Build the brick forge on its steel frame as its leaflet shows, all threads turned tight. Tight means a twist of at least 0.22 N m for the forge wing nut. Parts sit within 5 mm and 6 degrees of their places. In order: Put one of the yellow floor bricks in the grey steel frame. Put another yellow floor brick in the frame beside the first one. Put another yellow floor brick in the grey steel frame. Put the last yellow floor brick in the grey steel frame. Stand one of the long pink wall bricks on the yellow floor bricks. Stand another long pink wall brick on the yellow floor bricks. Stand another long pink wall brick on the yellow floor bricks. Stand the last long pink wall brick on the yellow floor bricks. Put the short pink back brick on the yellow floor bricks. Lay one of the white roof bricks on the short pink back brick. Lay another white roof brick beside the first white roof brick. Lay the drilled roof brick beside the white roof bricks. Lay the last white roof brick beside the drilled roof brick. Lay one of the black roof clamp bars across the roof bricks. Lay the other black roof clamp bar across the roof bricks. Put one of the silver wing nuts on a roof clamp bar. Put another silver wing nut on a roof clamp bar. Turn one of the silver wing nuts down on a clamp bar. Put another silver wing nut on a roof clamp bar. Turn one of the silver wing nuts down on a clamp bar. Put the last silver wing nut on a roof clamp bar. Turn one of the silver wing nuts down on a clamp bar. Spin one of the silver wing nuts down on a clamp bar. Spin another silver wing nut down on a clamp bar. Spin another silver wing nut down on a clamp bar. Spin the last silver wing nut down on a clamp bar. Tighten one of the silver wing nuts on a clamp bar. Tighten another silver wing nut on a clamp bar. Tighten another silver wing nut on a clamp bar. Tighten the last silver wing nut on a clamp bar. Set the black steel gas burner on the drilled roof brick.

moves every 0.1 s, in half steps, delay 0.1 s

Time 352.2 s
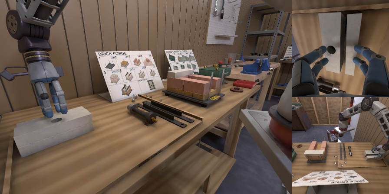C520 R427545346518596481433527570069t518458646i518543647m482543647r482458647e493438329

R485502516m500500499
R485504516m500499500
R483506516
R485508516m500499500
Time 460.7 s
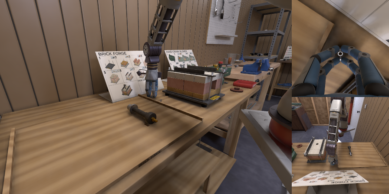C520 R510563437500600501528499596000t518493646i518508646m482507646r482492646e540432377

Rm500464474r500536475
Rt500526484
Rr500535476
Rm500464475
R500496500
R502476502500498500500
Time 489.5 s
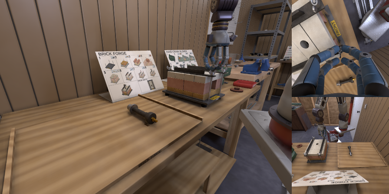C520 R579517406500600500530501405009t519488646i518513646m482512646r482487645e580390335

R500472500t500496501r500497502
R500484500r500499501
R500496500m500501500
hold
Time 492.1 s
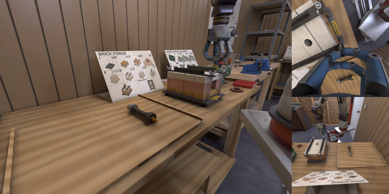C520 R579514406499600500530500405000t503503646i518511615m482508614r482492615e581389333

Ri500501497m500503497r500498497
Ri500500498
R500500498499488504500t499500500
R503502496499468508500t500501501
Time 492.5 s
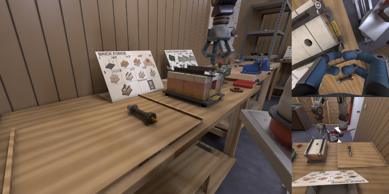C520 R579514406499600500531501405000t500498646i518512610m482511609r482489609e581389333

R503504496498444512500i500499499
R503504496499426516500t500501501
R505504495503416521500
R505506495507412521500
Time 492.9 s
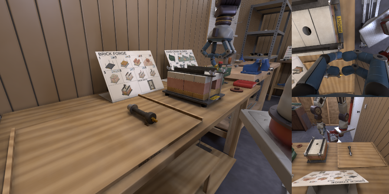C520 R579515405490599497569505428000t500499647i518512609m482511609r482489609e583389335

R505506495509412522500
R505504495510414524500
R505504495514414525500
R505506495518414525500
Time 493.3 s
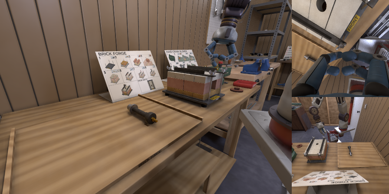C520 R580516403476597493596523486000t500500647i518511609m482511609r482489609e587391338

R505506495520416528500
R505506495522418528500
R503506494520430524500
R503508496517448519500
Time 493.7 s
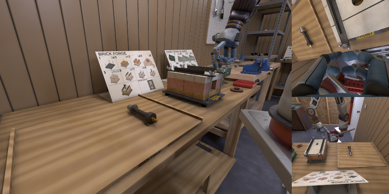C520 R581517402463592489580538547000t500500647i518511609m482511609r482489609e591393342

R502506498512468512500
hold
hold
hold
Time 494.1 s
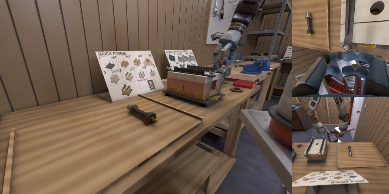C520 R581518401459590487566539565000t500500647i518511609m482511609r482489609e592394343

R502512498
R504524499500500498500
R502528498
R498524498
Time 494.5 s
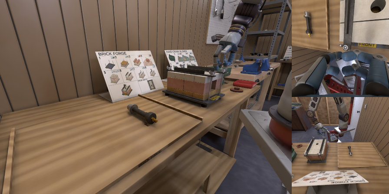C520 R581521401460591488566538565000t500500647i518511609m482511609r482489609e592395346

R480514501
R465504506
R468500523
R481500540
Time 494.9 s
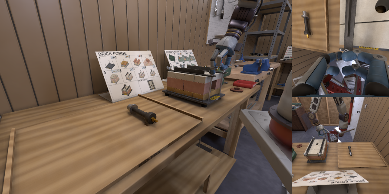C520 R576524402460591487566538565000t500500647i518511609m482511609r482489609e590396348

R505500545
R526500539t501502499
R541500521
R545500499t501505498
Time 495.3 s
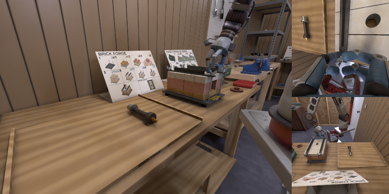C520 R579524411460591487566539564000t500496648i518511609m482511609r482489609e592399353

R540500478t500506498
R524500461t500505498
R499500453
R478502458t499500499
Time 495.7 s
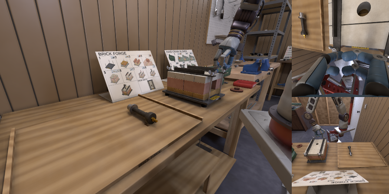C520 R585524405459591488566538564000t501504646i518511609m482511609r482489609e594397349

R461502476t499497501
R454502497
R458500520t499495502
R472500538t500494503
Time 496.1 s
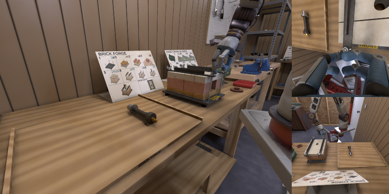C520 R577524402460591488566538564000t500504645i518511609m482511609r482489609e590396348

R495502546
R517502543t500495502
R538500528t500499500
R547500508t501503499
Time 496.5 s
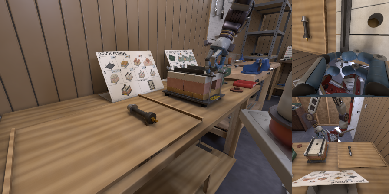C520 R578524410460591487566538564002t499493649i518511609m482511609r482489609e592399353

R543498485
R532500465t499506498
R510500453t499506497
R485500453t499504498
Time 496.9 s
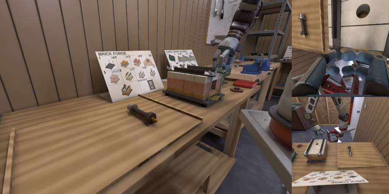C520 R586524406459591488566538564000t501500647i518511609m482511609r482489609e595397349

R465502468
R455502489t499498500
R456502511t500496501
R467502531t500497501
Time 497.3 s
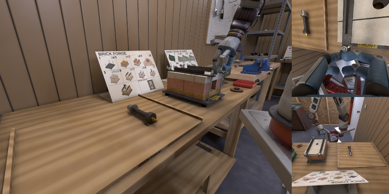C520 R578524401460591488566538564000t500504644i518511609m482511609r482489609e591396347

R487502544t500497501
R510500548t500498501
R533500536
R546500518
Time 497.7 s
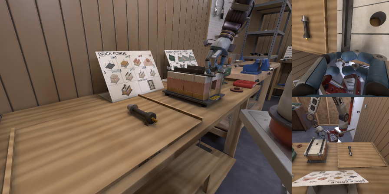C520 R577524410460591487566538564000t499497648i518511609m482511609r482489609e591399353

R544500491t501503499
R535500471t500505498
R517500458
R496500453t499502499
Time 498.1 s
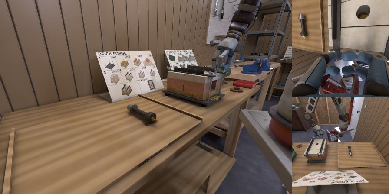C520 R585524407459591488566538564000t501501646i518511609m482511609r482489609e595398350

R472500463
R459500477t499498501
R469494489t500496502
R486484498t500495503
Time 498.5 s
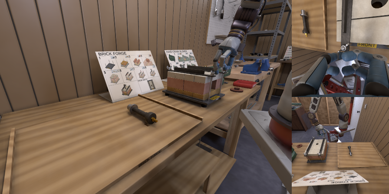C520 R579524400460591488566538564000t500504645i518511609m482511609r482489609e591395346

R496474501t500496502
R500470502t500497502
R502480500t500499500
R500494500t500501499
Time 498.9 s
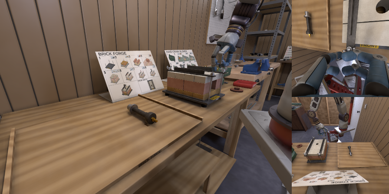C520 R579519400460591488566538565000t500499648i518511609m482511609r482489609e591393343

hold
hold
R511490510500502500500
R525482520500504500500
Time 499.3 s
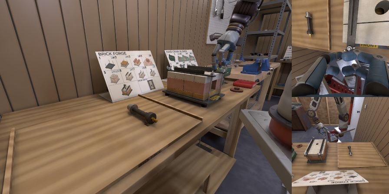C520 R579518401460591488566538564000t500500647i518511609m482511609r482489609e591393343

R545488536500508500500
R559500548500512500500
R568504556500514500500
R568502556500514500500
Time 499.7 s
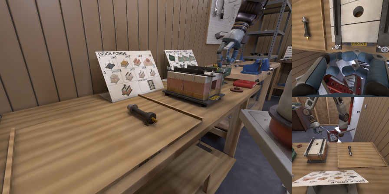C520 R591516411458591491571539559000t500500647i518511609m482511609r482489609e597397348

R568502556500514498500
R563504551500514498500
R546506540502510500500
R530506525502506500500
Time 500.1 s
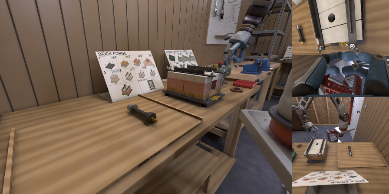C520 R604517421458591495577538552000t500500647i518511609m482511609r482489609e603402354

R514504512
hold
R500500500
hold
R500502500
R500514498
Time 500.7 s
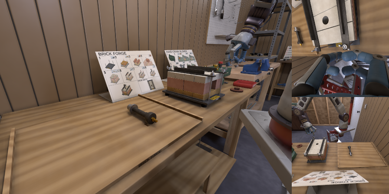C520 R606518423458591496577538551000t500500647i518511609m482511609r482489609e604403355

R501524496
R501528496
R498524498500500498500
R480514501
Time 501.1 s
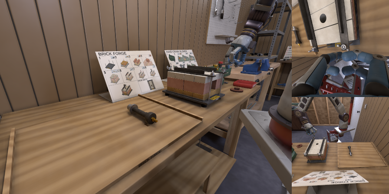C520 R606523422458591496577538551000t500500647i518511609m482511609r482489609e605405357

R465504506
R468500523
R481500540
R503500545
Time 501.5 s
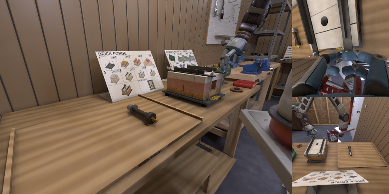C520 R601524426459591496578537551000t500500647i518511609m482511609r482489609e603406360

R524500538t501501500
R541500521
R547500499t501504499
R540500476t500505498
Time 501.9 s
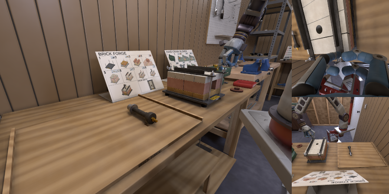C520 R606524432459591496577537551000t501497648i518511609m482511609r482489609e606409363

R525500459t500505498
R499500453t499503498
R478500458
R461502476t499498500
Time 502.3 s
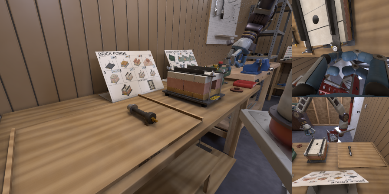C520 R609524424459591496578537551000t501504645i518511609m482511609r482489609e606405358

R454502497t499496501
R458502522t499495502
R472502538t500495502
R495502544t500495503
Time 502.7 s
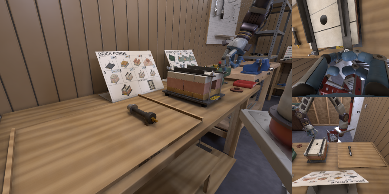C520 R601524425459591496578537551000t499501646i518511609m482511609r482489609e602406360

R517500543t501498501
R538500528
R547500508t501503499
R543500485t500505498
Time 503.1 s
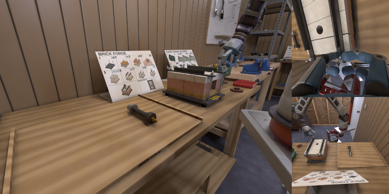C520 R605524432459591496577538551002t500494649i518511609m482511609r482489609e606409363

R532500465t500506498
R510500453t499506497
R487500453t499503498
R465502468
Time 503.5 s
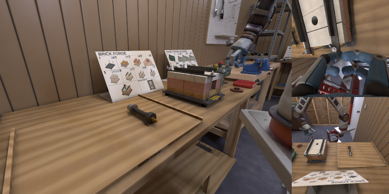C520 R610524425459591496578537551000t501503646i518511609m482511609r482489609e607406358

R453500488t499498501
R455502513
R467502531t500496502
R489502543t500496502
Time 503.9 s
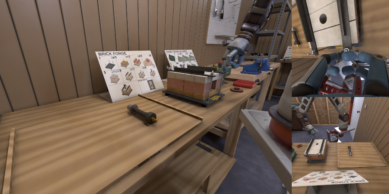C520 R601525424459591496578537551000t500503645i518511609m482511609r482489609e603405359

R511500546t500497502
R531500535
R544500515
R546500491t501503499
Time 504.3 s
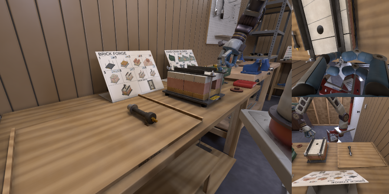C520 R604525432459591496577538551000t499495649i518511609m482511609r482489609e605409363

R537500472
R517500458t500504498
R496500451t499503498
R474500461
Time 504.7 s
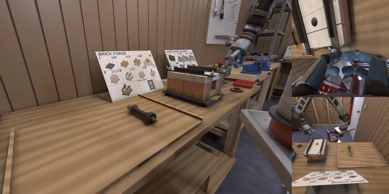C520 R610525426459591496578537551000t501501647i518511609m482511609r482489609e607406359

R461500477t499499499
R469494491
R485484495t499496501
R496474501t500496502
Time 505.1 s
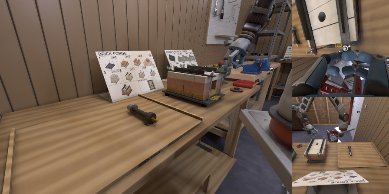C520 R604524421459591496578537551000t500502645i518511609m482511609r482489609e604403356

R498470502t500496502
R500480500t500500501
hold
Rt500501500
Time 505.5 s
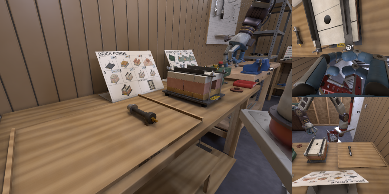C520 R603519421459591496578537551000t500499647i518511609m482511609r482489609e603402354

hold
R499498504
R490490515
R475484528
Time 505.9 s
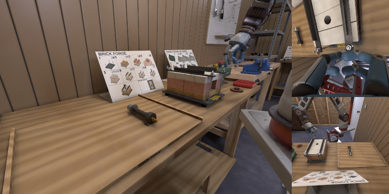C520 R603518423459591496577537551000t500500647i518511609m482511609r482489609e602402355

R459490550
R446498570
R439502579
R439502577
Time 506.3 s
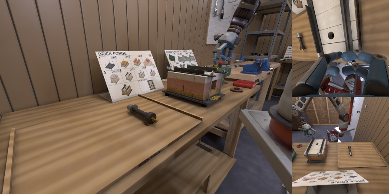C520 R592517436459591495577537551000t500500647i518511609m482511609r482489609e598407362

R439502577
R439502579
R439504579
R439504577
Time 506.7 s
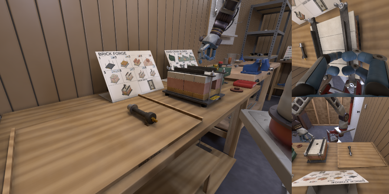C520 R578517454459591495577537551000t500500647i518511609m482511609r482489609e592415373

R441502578
R443502574
R454506557
R470508538
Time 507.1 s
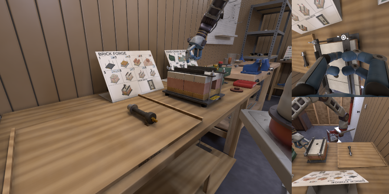C520 R566518469459591495577537551000t500500647i518511609m482511609r482489609e586427383

R487504518
hold
hold
R500500500
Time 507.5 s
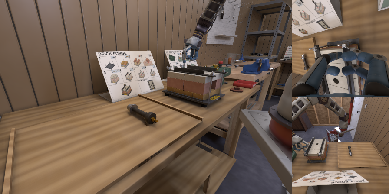C520 R564519471459591496577537551000t500500647i518511609m482511609r482489609e586429384

R500502500
R500510500
R500520500
R500524500
R498522498
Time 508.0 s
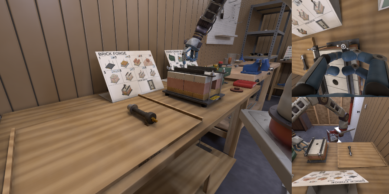C520 R564522471459591496577538551000t500500647i518511609m482511609r482489609e586430385

R480514499
R463506502
R462502520
R478500537
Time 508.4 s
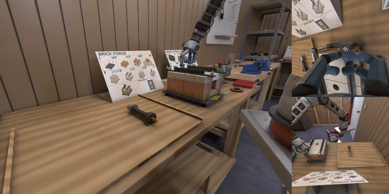C520 R559524472459591496577537551000t500500647i518511609m482511609r482489609e583432387

R499500544
R522500542
R538500526t501502499
R546500505
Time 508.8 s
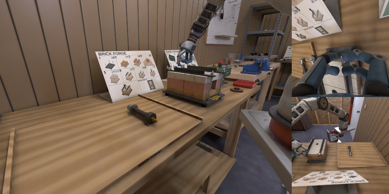C520 R560524480459591496577537551000t499496648i518511609m482511609r482489609e584441392

R544500481t501505498
R530500462t501506497
R506500452t500505497
R483500455
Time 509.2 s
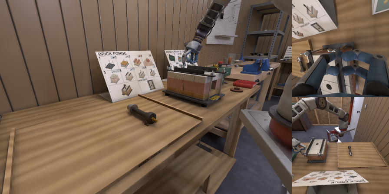C520 R568524476459591496578537551000t502502646i518511609m482511609r482489609e587434388

R464500472t499500500
R455502493t499497501
R457502515t499496502
R466502533t499494503
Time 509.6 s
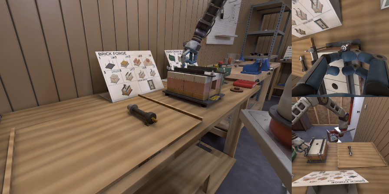C520 R560524471459591496577537551000t500506643i518511609m482511609r482489609e583431386

R489502545
R511502546t500496502
R533500534
R544500513
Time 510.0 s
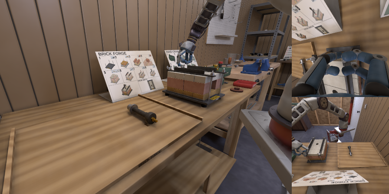C520 R560525480459591496577538551000t499496648i518511609m482511609r482489609e584441392

R544500489t501504499
R535500469t501506498
R515500456t500507497
R494500452t499504498
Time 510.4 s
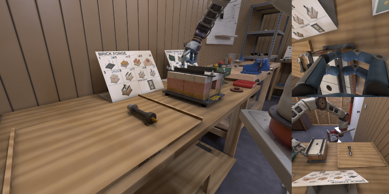C520 R568525477459591496577537551000t502500647i518511609m482511609r482489609e587435388

R471500465t498501499
R458502483
R454502507t499496501
R461502528t500496502
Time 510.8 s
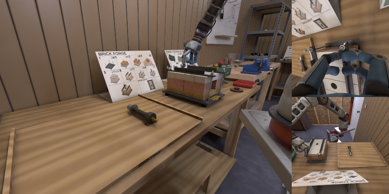C520 R561524471459591496578537551000t500505644i518511609m482511609r482489609e584431386

R481502542
R503500547t500497501
R526500539t500498501
R541502523
